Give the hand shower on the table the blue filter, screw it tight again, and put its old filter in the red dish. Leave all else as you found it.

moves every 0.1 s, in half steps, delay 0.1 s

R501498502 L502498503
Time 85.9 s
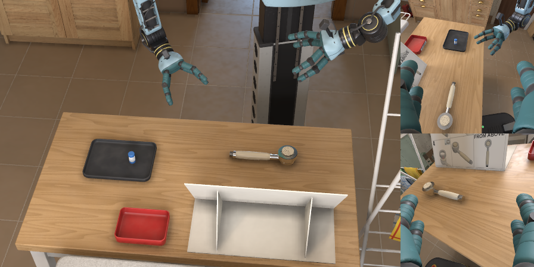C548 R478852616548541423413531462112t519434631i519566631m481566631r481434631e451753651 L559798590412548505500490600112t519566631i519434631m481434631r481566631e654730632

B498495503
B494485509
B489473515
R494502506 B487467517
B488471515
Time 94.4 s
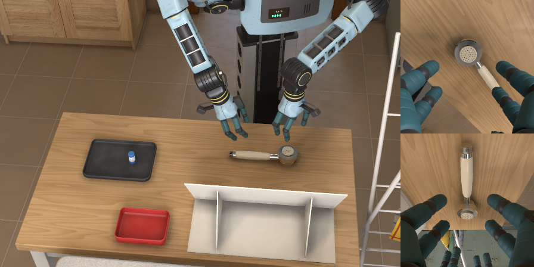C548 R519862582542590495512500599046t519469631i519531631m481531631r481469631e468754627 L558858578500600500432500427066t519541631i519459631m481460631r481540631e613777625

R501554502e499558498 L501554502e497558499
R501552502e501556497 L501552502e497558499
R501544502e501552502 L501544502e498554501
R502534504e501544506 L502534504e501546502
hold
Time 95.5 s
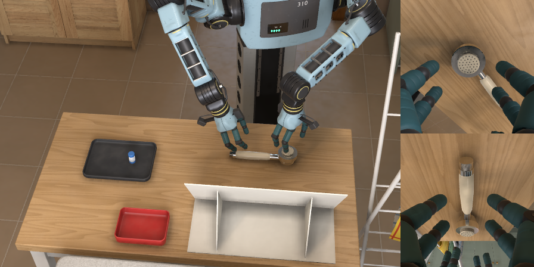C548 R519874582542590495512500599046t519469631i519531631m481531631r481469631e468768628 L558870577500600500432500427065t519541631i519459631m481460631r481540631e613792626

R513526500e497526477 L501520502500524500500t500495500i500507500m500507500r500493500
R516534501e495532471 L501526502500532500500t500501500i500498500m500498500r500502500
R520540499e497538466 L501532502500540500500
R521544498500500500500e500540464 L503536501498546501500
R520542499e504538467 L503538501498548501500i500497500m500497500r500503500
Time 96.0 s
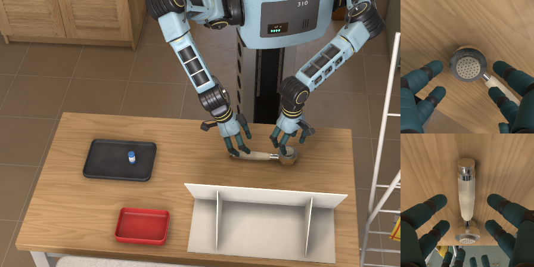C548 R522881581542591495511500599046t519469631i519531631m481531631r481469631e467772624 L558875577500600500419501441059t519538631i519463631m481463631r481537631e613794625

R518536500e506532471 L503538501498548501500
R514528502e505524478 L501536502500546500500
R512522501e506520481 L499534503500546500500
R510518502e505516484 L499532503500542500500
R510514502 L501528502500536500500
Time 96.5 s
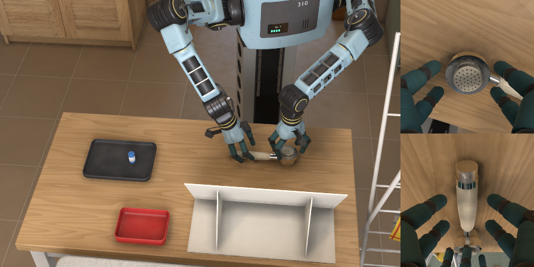C548 R525888581542591495512500599046t519469631i519531631m481531631r481469631e468777618 L557882577500600500404500471061t519539631i519462631m481462631r481538631e612800624

R508512503 L503522501500528500500
R507510501 L502516504498520501500
R505508502 L502508504498512501500
hold
hold
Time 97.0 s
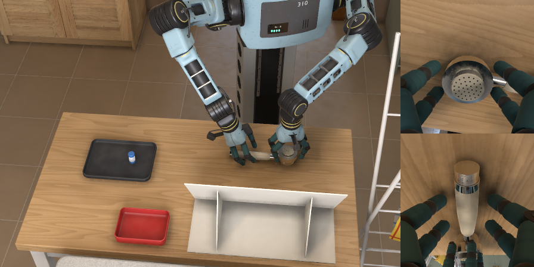C548 R526890581542591495512500599046t519469631i519531631m481531631r481469631e470779616 L557886577500600500401500487061t519539631i519462631m481462631r481538631e612803623

hold
Rt500506500i500494500m500494500r500506500 Lt500494500i500506500m500506500r500494500
Rt500512500i500488500m500488500r500512500 Lt500497500i500505500m500505500r500495500
Rt500512500i500488500m500488500r500512500 Lt500486498i500522496m500522496r500478496
Rt500511500i500488500m500488500r500512500 Lt500495500i500505500m500505500r500495500
Rt500509497i500487496m500487496r500513496 Lt500495500i500501500m500499500r500501500
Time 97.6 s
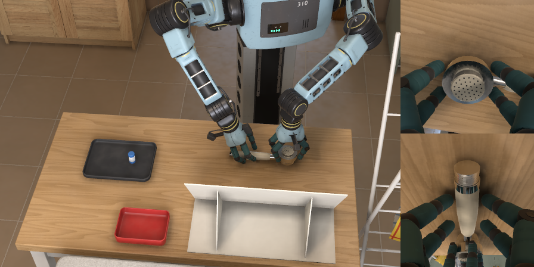C548 R526890581542591495512500599028t519478631i519522631m481522631r481478631e470779616 L557886577500600500401500487049t519533631i519468631m481468631r481533631e612803623

Rt500519492i500473487m500473487r500527487 Lt500489498i500518496m500518496r500481496
Rt500524488i500465480m500468481r500532481 Lt500476492i500537485m500538485r500461485
Rt500522489i500468482m500477487r500523487 Lt500467486i500549473m500550473r500449473
Ri500467481m500476486r500524486 L502498504500494500500
Rt500524487i500463477m500471482r500528483 L502498504500458500500t499470488i500546475m500547474r500452475e501512497
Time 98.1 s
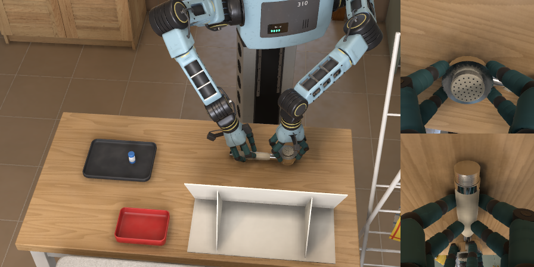C548 R526890581543590495511500599018t519483630i519518631m481512629r481488629e469780616 L557887577500600500401500488041t519528630i519472631m481470631r481531631e612803623

Rt500527485i500460473m500468479r500532479 L502498504500418500500t499472489i500544477m500546477r500454477
Rt500530482i500457468m500464474r500535475 L502498504500386500500t499473490i500543478m500545478r500455478
L502498504500372500500m500544478r500456478e498502501
Rt500529483 L501498502500366500500i500542479r500456479
L501498502500366500500t499474490m500544479
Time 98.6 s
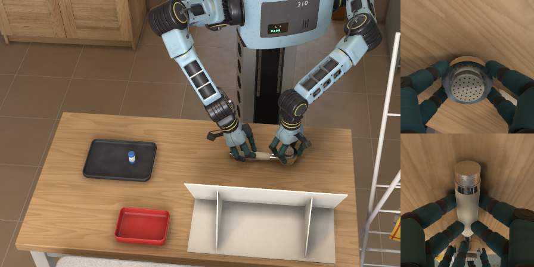C548 R526890581543590495511500599018t519484630i519517631m481512629r481489628e469780616 L558886577500600500421500439040t519528630i519472631m481470631r481530631e613803623

R501498502 L501498502500364500500m500543479e496502500
L501498502497366499500e502508499
L501498502500364500500
L502498504500366500500
L501498502500364500500e498504501
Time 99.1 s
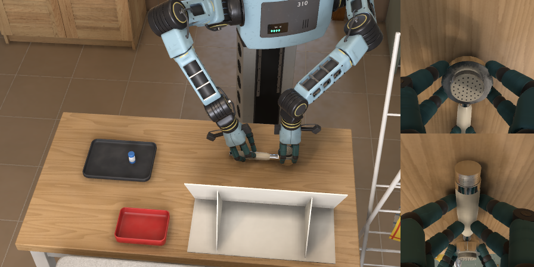C548 R526890581543590495512500599018t519484630i519517631m481512629r481489628e469780616 L557886577500600500502500400041t519528630i519472631m481470631r481530631e613804623

L501498502499366498500
L501498502499364498500
Ri500457467m500465475 L501498502500364500500e500506500
L504498503500364500500
L504498503500366500500
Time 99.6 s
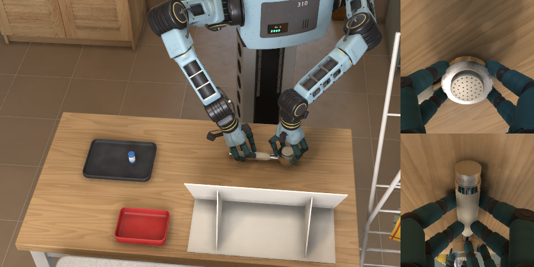C548 R526890581543590495512500599018t519484630i519517631m481512629r481489628e469780616 L557886577500600500582500443041t519528630i519472631m481470631r481530631e612803623

L504498503499366498500
L504498503499372498500
L503498501500406500500
hold
hold
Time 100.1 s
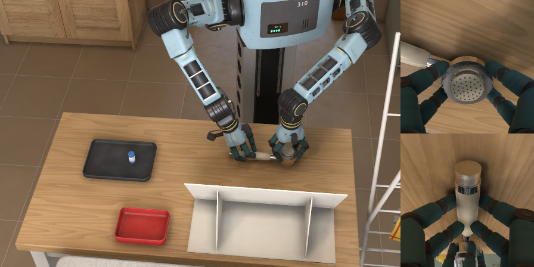C548 R526890581543590495512500599018t519484630i519517631m481512629r481489628e469780616 L557886577500600500596500528041t519528630i519472631m481470631r481530631e612802624

hold
L504498503499498498500
hold
hold
Ri500456467m500465476r500534476
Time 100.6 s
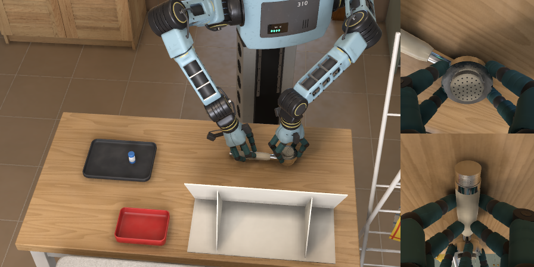C548 R526890581543590495512500599018t519484630i519517631m481512629r481489628e469780616 L557886577500600500593500537041t519528630i519472631m481470631r481530631e611801624

Lt499487497i500523493m500524493r500476493
Lt500501500i500501500m500501500r500501500
Lt500502500i500498500m500498500r500502500
Lt500504500i500497500m500496500r500504500
Lt500504500i500497500m500496500r500504500
hold
Li500498500r500502500
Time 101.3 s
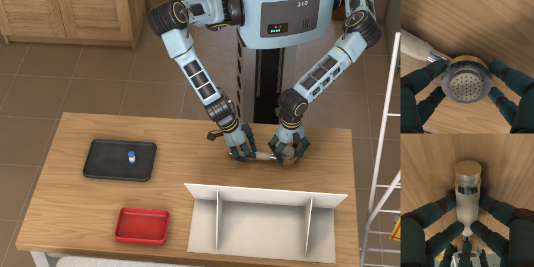C548 R526890581543590495512500599018t519484630i519517631m481512629r481488628e469780616 L557886577500600500593500537051t519533630i519466631m481465631r481535631e611801624

hold
L501500502500524500500
Rt499529483i501456466r501534477 L501500502500566500500
L501498502500604500500t500501500i500499500
L501498502500626500500t500501501
L501498502500634500500t499502501
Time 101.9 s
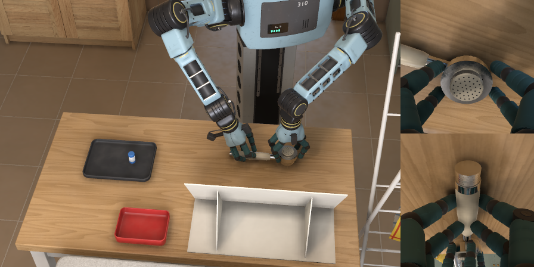C548 R526890581543590495512500599018t519484630i519517631m481512629r481488628e469780616 L557886577500600500599500510053t519534630i519465631m481464631r481536631e612803623

L501500502500638500500
L503500501500638500500
L503498501500640500500
L502498504500640500500
L502498504500640500500
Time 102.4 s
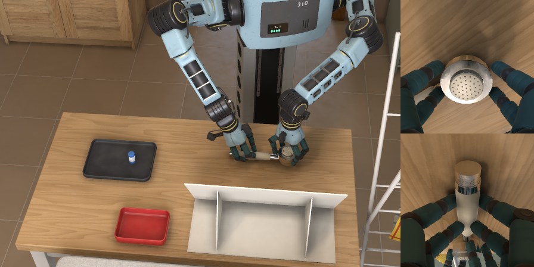C548 R526890581543590495512500599018t519484630i519517631m481512629r481488628e469780616 L557886577500600500566500425055t518536631i519465631m481464631r481536631e614806623

Ri501456465m501466477r501534477 L500500504500638500500
L501500502500638500500
L501498502500638500500
L503498501500640500500
L502498504500640500500
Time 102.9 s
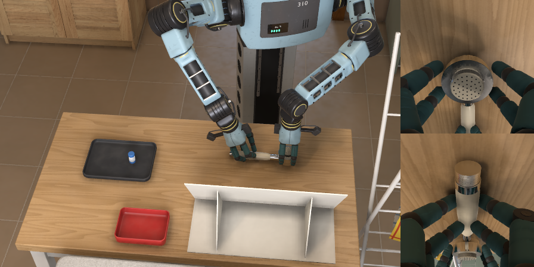C548 R526890581543590495512500599018t519484630i519517631m481512629r481488628e469780616 L557886577500600500475500403055t518536631i519465631m481464631r481536631e615809623

L502498504498640501500
L502500504498638501500
L501500502498638501500
L501500502500638500500
L501498502500640500500
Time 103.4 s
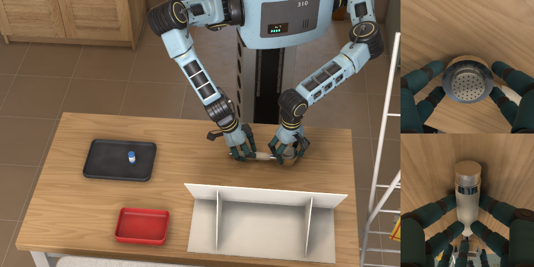C548 R526890581543590495512500599018t519484630i519517631m481512629r481488628e469780616 L557886577500600500406500466055t518536631i519465631m481464631r481536631e616811622

L502498504500640500500
L502498504500640500500
L502500504500638500500
L501500502500638500500
L501498502500638500500
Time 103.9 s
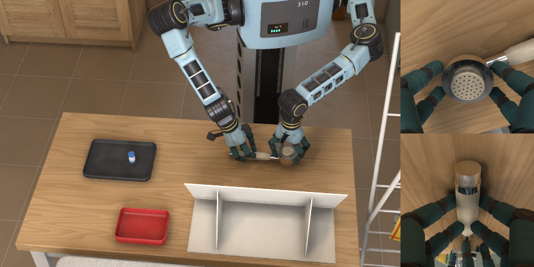C548 R526890581543590495512500599018t519484630i519517631m481512629r481488628e469780616 L557886577500600500419500559055t518536631i519465631m481464631r481536631e617813622

L503498501500640500500
L504498503500640500500
Ri501456464m501466477r501533478 L502500504500640500500
L502500504500638500500
L501498502500638500500
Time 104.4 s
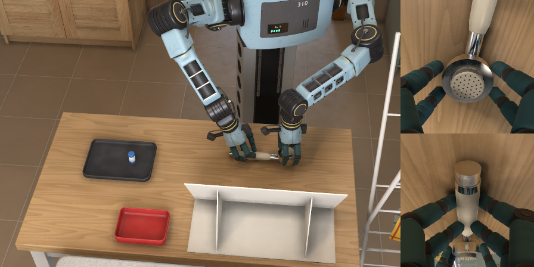C548 R526890581543590495512500599018t519484630i519517631m481512629r481488628e469780616 L557886577500600500503500600055t518536631i519465631m481464631r481536631e617814622

L501498502500616500500
L501498502500574500500
L502498504500536500500
hold
hold
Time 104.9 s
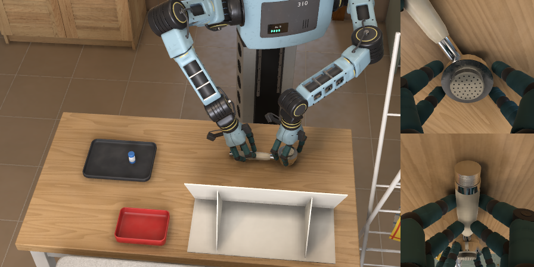C548 R526890581543590495512500599018t519483630i519517630m481512629r481488628e469780616 L557886577500600500567500575055t518536631i519465631m481464631r481536631e617815622

hold
Lt500495500i500505500m500505500r500495500
Rt500530482m501467478r501533478 L501500502
Lt500495500m500505500r500495500
Lt500498500i500499500m500505500r500495500
Lt500494499i500509499m500509499r500491499
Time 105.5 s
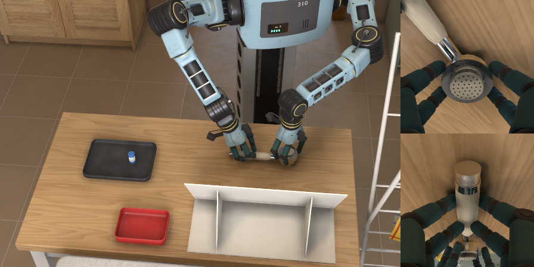C548 R526890581543590495512500599017t519484630i519517630m481512629r481488628e469780616 L557886577500600500568500574049t518532631i519467631m481468631r481531631e617815622

Lt500481495i500529492m500528492r500472492
Lt500469488i500545479m500544479r500457479
Lt500466486i500548474m500548474r500453474
L502498504500492500500
L501498502500454500500t500468487i500547475m500546475r500455476e496492502
L501498502500410500500t500469488i500546476m500546476r500456477
Ri501456463m501467478r501533479 L501498502500376500500t499470488m500545476
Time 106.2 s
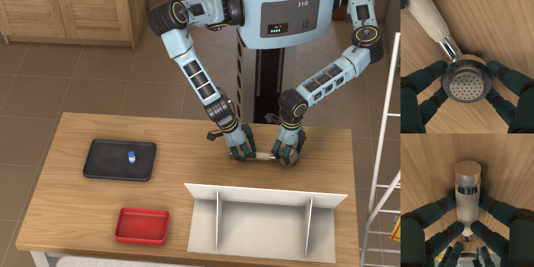C548 R526890581543590495512500599017t519484630i519517630m481512629r481488628e469780616 L557886577500600500558500581043t519529630i519470631m481471631r481528631e617815622

L501498502500360500500i500545477m500544477
L501498502500354500500t499471489m500544478r500457478
L501498502500352500500
L503498501500352500500
L503498501498352501500
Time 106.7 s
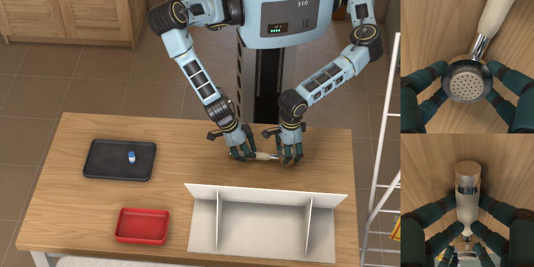C548 R526890581543590495512500599017t519483630i519517630m481512629r481488629e469780616 L557886577500600500466500594043t520529630i519470631m481471631r481529631e617813622

L503498501498352501500
L503498501498352501500
Ri501456463m501467479r501533479 L503498501500352500500
Re509500496 L503498501500352500500i501544478e494488501
L503498501500352500500
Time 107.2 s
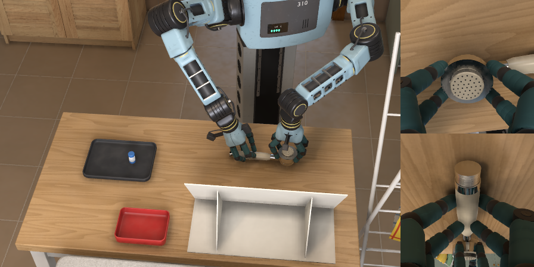C548 R526890581543590495512500599017t519484630i519517630m481511629r481488629e469780616 L557886577500600500402500519043t520529630i519470631m481471631r481529631e616812622

L503498501499352498500
L504498503499352498500
L504498503499352498500i501544478m501543478r501458479
L504498503498352501500
L504498503498352501500
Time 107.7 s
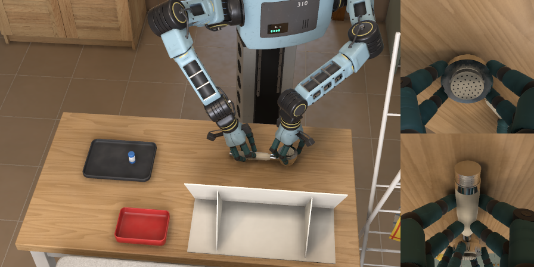C548 R526890581544590495512500599017t519483630i519517630m481511629r481488629e469780616 L557886577500600500433500425043t520529630i519470631m481471631r481529631e615810622

L505498502500352500500
L504498503500352500500
L504498503500352500500
L504498503500352500500e489486501
Ri501456462m501467479r501533479 L504498503500352500500i501544478m501543478r501458479
